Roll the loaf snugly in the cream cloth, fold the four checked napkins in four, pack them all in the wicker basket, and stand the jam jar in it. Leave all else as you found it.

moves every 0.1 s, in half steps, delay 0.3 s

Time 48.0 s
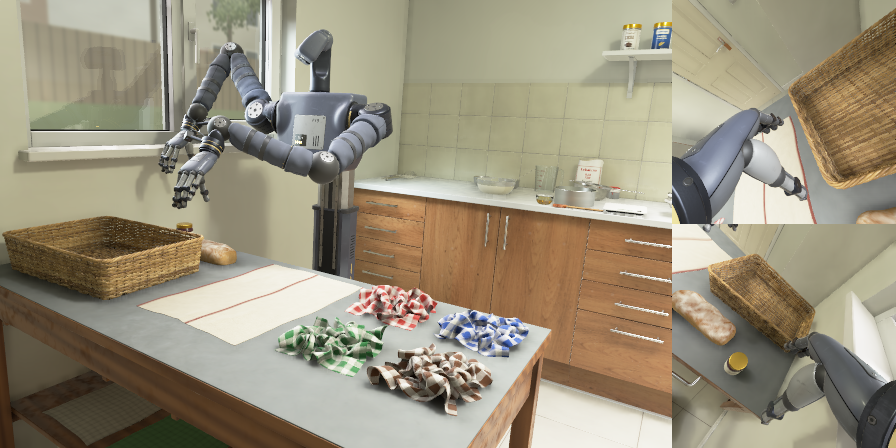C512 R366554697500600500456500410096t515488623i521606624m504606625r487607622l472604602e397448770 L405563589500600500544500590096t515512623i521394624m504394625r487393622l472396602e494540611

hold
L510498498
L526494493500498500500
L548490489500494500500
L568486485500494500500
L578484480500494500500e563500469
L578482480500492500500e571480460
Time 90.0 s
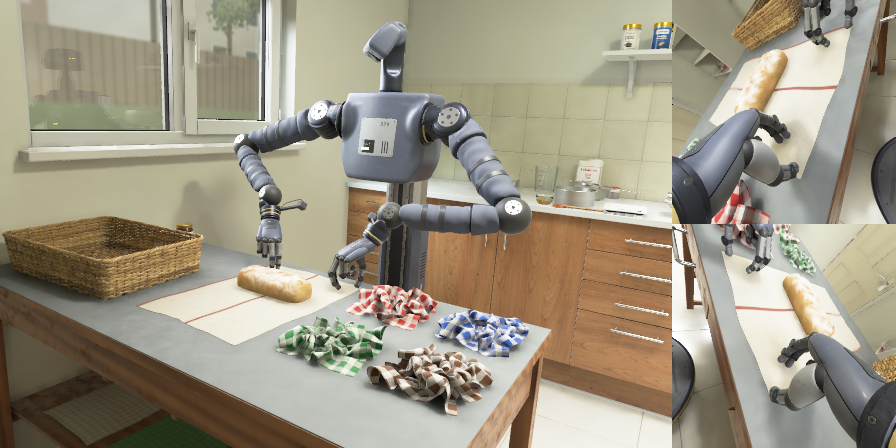C512 R459615620500600499513499401039t515520624i524574625m506574625r490540566l479539559e422533710 L515615579499600499597501523039t515480624i524426625m506426626r490460566l479461560e617560562

L502508502500498500500i500499500
Lt501502501
Rt501503500i500498500m500498500 L502510500t500498500i500502499m500502499
Rt501511498i500494499m500494498r500500498l500501498 Lt501488498i500506499m500506498r500499498l500500498
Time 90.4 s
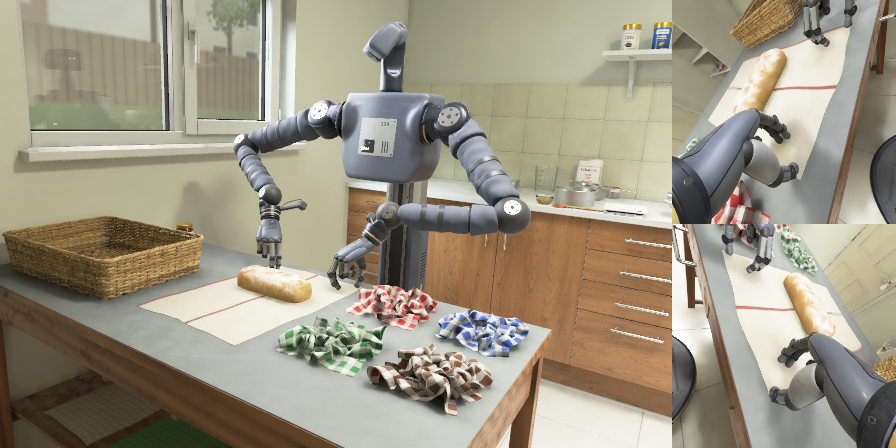C512 R459615620500600499513499401039t515520624i524574625m506574625r490540566l479539559e422533709 L514615579499600500597501523040t515481624i524426625m506426625r490460566l479461560e616560562

R500508500t502519496i499490498m500491497r500500497l501500497 Lt502480496i499510498m500510497r500500497l501500497
Rt502520496m500492498r500500497l501500497 Lt502478495i499510498m500509497
Rt502523494i499491498m500492498r500500497l501500497 L498508498t503473493i499510498m500510498r500500497l501499497
R498504498t501511497m500495499r500500497 Lt502483495r500500497
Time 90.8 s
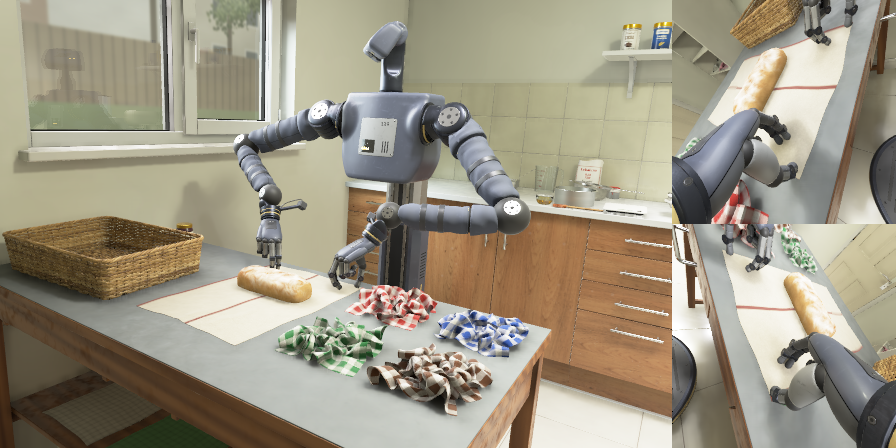C512 R460616620500600499513499401036t515521624i524572625m506572625r490540566l479539559e422533709 L515615579500600500597500523036t514480624i524429625m506428624r490460565l479461559e616561562

Rt500500501i500497501m500498501r500500497l500500498 Lt500497500i500503500m500503501l500500498
R498506504t499493503i500499501r500500497l500500498 L502506500t499507504m500499502r499500497l500500498
Rt499492503m500501502l500501498 Lt499509504i500500502l500500498
R498508502t499494502r500501498 L502508500t499507503r500499497l500499498
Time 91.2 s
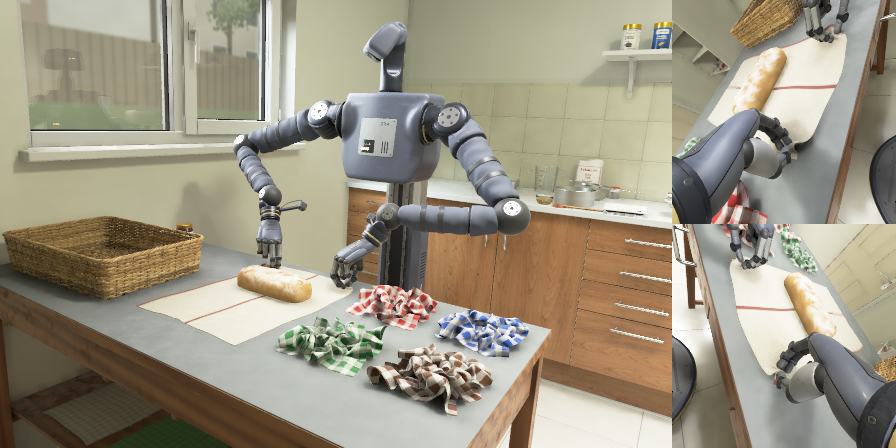C512 R460616620501600499513499401003t517543619i523562623m506561622r490540561l479539555e422534709 L514616579499600500597501523000t517454618i523440622m506441622r491460561l479460555e616561562

Rt500496502i501500501l500501499 L502510500t500505502m500499501
Rt500496502i501501501m500501501r499502500l500500501 Lt500505502i501499501r500498500l500499500
Rt499495502m500502501r499501501 Li501497501m500499501r500499501l500500501
Rt499493502i500504501m500503501r500500503 Lt499508502i501494501m500496501r500500503l501501503
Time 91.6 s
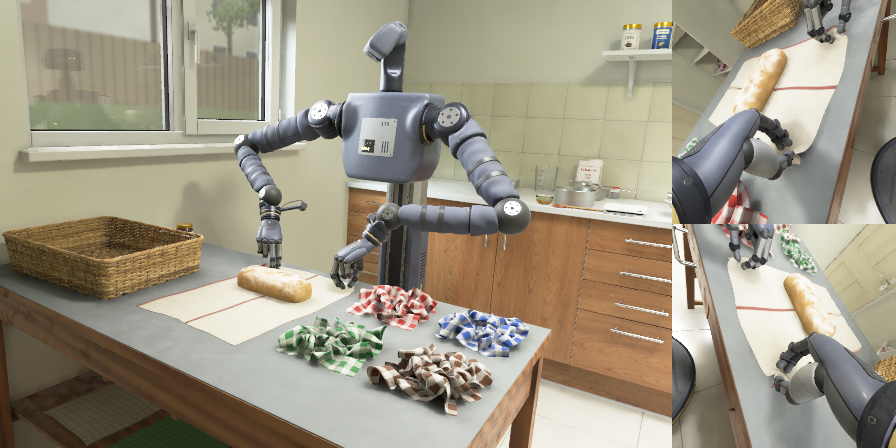C512 R460616620501600498513498401010t516536622i523562624m506562624r491540558l479540553e422534709 L514616579498600500597502523006t516462622i523442624m506440623r490459558l479460553e616561562

Rt499490502i500506501m500505501r500500504l501498503 L504510500t499512502i501491501m500493501r500501504l500501503
R498506504t499489502i501507501m500506501r500499503l500499505 Lt499513502i501490501m500492501
Rt499487502i501507501m500506501r500500502 Lt499515503i501490502m500493502l500500502
Rt499487502i501507501m500505501r500500502 Lt499516503i501491502m500494502r500500502
Rt499487502m500504501r500500502l501500502 Lt499516503i501491502m501494502l500500502
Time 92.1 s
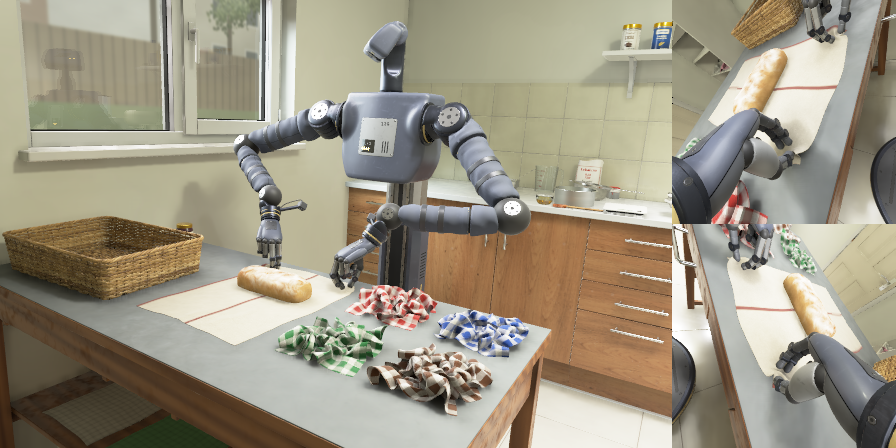C512 R460616620500600499513498401013t516535623i523563624m506564624r490541562l479539556e422534709 L514616579499600500597501523010t516463622i523439624m506437624r490459561l479460555e616561562

Rt499487502i501505501m500504501r500500502 Lt499517503m501494502r500500502
Rt500498501i500501500m501500500r500499502 Lt499514503i501495502m501497502r500500502l500500502
R498508502t500505499i499497499m500497499r500499500l500500499 L504510500t500503501i500499500m500500501
Rt501512497i499494499m500493498r500500497l500500497 Lt500495499i499503499m499503499r500500499l501500499
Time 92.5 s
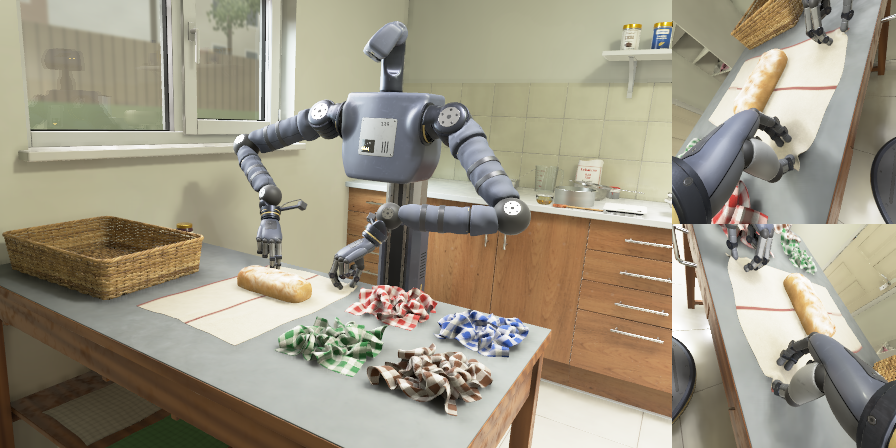C512 R460616620500600499513499401023t515530624i524568625m506568625r490541564l479539559e422533709 L514616579499600500597502523021t515469623i524433625m506433625r490459563l478460558e616561562

Rt501516496i499492499m499492498l501500497 Lt501490498i499506499m499506498r500500497l501500497
Rt502523492i499489497m499490497r500500497l501500497 Lt502484495i499509498m500509497
Rt502519492i499487496m500491497r500500497l501501497 Lt503477491i499513496m500512495r500500497l500500498
Rt501508497i499490497m500495498 Lt501485494i499512497m500508497r500500497l500500498
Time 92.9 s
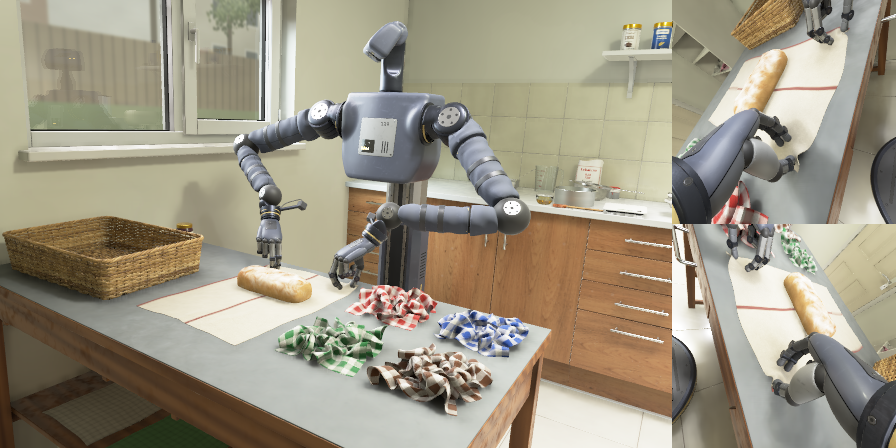C512 R460616620500600499513499401016t516534623i523566625m506564624r490540563l479539558e422533709 L514616580499600500597501523021t515468623i523433625m506433625r490459564l479460558e616561562

R498508504t500500501i499495499m500498500r500500497l500500498 Lt498517505i500500501m500494503r499499503l500500503
Rt499496502i500497500m500500501r500501497l500500498 Lt498522508i501496503l500500503
R500500500500500500500t499495502l500500498 L500500500500500500500i501495502
Rt499497502i500496500m500499500l500501498 Li501495502r500500502l500500501
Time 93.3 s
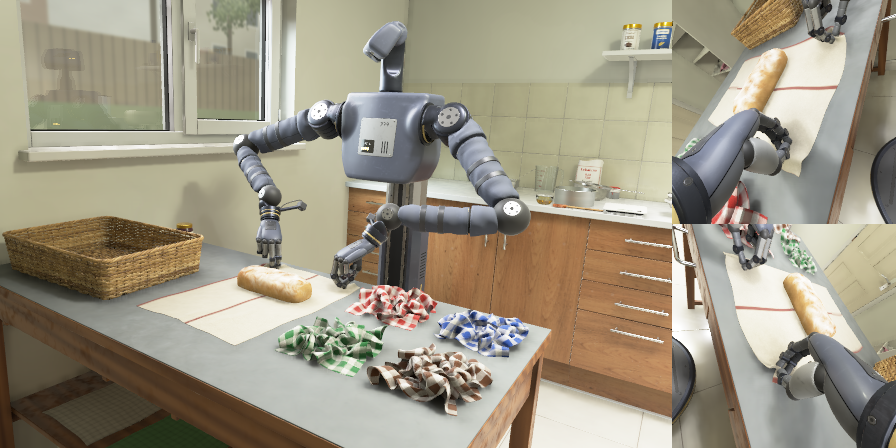C512 R460616620501600498513498401000t517548619i523562624m506559623r490540560l479540555e422534709 L514616579498600500597502523000t517449617i523439623m506444621r490459561l479460555e616561562

Rr499501498 Lt499507501
Rl500501499 Lt499506501r500501501l500501501
Rt500502500i500497500m500498500r500501499l500501499 Lt499506501
Rt500500501i500498500m500499501r500502499 Lt499506501
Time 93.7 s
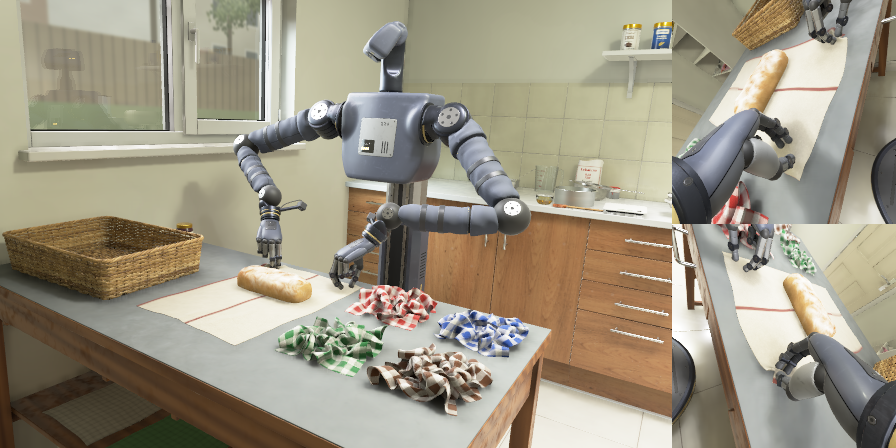C512 R460616620501600498513498401001t516543621i523560624m506559623r490541557l479540552e422534709 L514615579498600500597502523016t515467624i524436626m506436625r490459565l478460559e616561562

Rt499497501i500499500m500500501r500501500 Lt499506501l501500500
Rt500504499i499496499m500497499r500500502l500500501
R500504502t502516493i498490497m500491496l501499502 L502506500
Rt504528484i497483493m499486492l501500501
R498506502t504529483i497482492m499485492r500500499 L502508500i500498500
Rl500501499
R498508502r500501498
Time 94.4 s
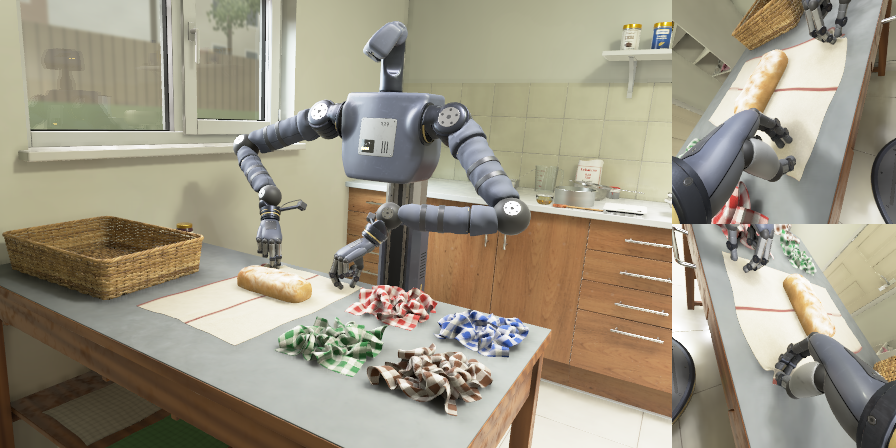C512 R460616620501600498513498401000t516544622i523559625m506557624r490542557l478541552e422534709 L514615579498600500597502523019t515470624i524436626m506436625r490460566l479461559e616561562

Rl500500499 Li500499500
L502506500t500499500i500502500m500501500
Lt501494499i500505499m500503499r500500498l500499498
R498506502i498482493 Lt501490497i499507498m500505498r500500497l501500497
Lt502485495i499509497m500507497l501500497
L498506498t502480493i499509497m500508497r500500497l501500498
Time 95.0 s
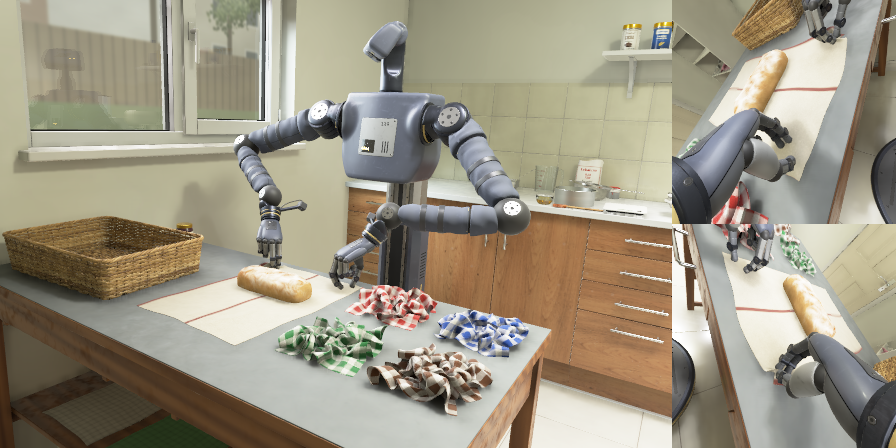C512 R460616619501600498514497401000t516546621i522558625m506556623r490543556l478542551e422534709 L514615579498600500597502523019t515469624i524435625m506436625r490460566l479461559e616561562

R500508504t503528483m499485492 Lt502481492i499509497m499509497r500500497l500500498
Lt502482491i498511496m499509496l500500498
L502504500t502486493m499507497r500500497l500500498
R500500500500500500500 L500500500t499514506i500495502m501494504r500500505l500500505
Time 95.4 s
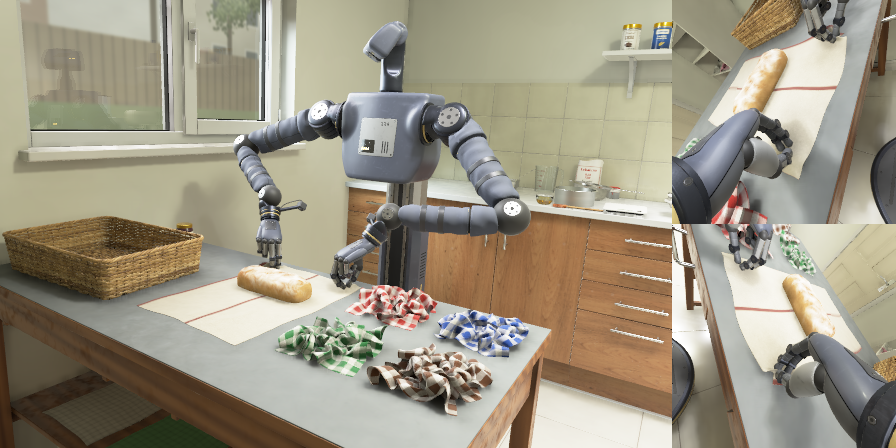C512 R459616619501600498513498401000t517546621i524557625m506555623r490543556l478541551e422534709 L514616579498600500597502523000t517455619i523443623m506444622r490460563l479461556e616561562

Lt500505503i500501500m501498502r500500504l500500504
Rt503529483 Lt501492498i499507498m500504499r500499501l500499501
Ri495483492 Lt502480491i499510496m499510495r500500497l501499497
Rm499485492 Lr500500497
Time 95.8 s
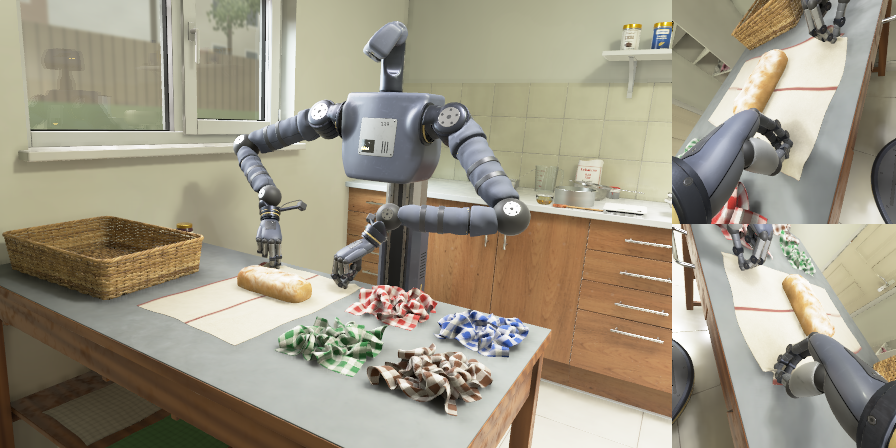C512 R459616619501600497513497401000t518546621i525557625m506555623r490543556l478541551e422534709 L514616579498600500597502523000t516450618i523444623m505448621r490460560l479461554e616561562

Lt499514504i501496502m501492503r500500502l500500502
Li500495503m501491504
Ri499481492 Li500494502r500500502
Li500493502r500500502l500500501
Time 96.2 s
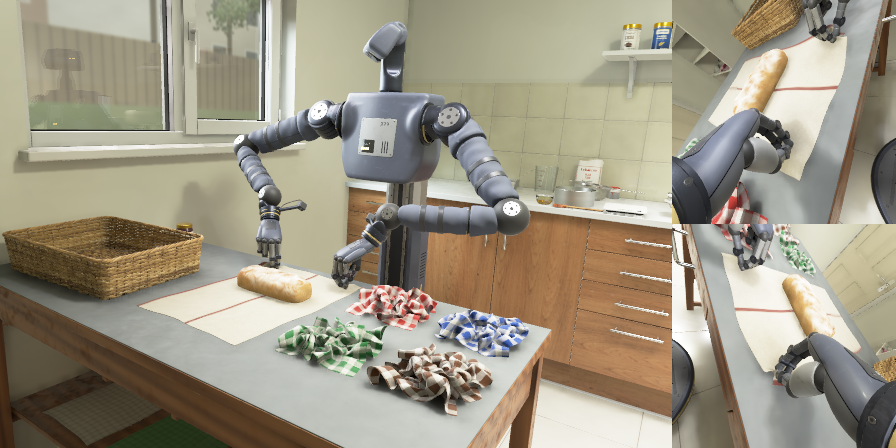C512 R460616619501600497513497401000t516546621i521557625m505555623r490543556l478541551e422534709 L514616579498600500597502523000t516451620i524444624m505449622r490460561l479460555e616561562

Lt500504501r500500502l500500501
Lt500504501i501494501
Lt500505501m501498500l501501501
L500502500t500503501i501498501m501500500
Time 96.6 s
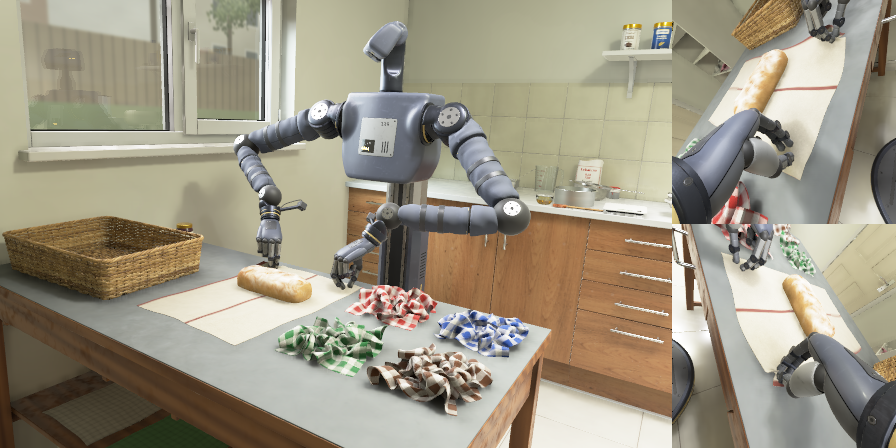C512 R460615619501600497513497401000t515546621i518557625m503554623r490543556l478541551e422534709 L514616579498600500597502523007t515463623i523442625m506441625r490460565l478460558e616561562

L500498500t500501500
L500494500t500499500i500499500m500501500
L500490500t500505500i500495500m500495500
L502488500t500513501i500488500m500487501
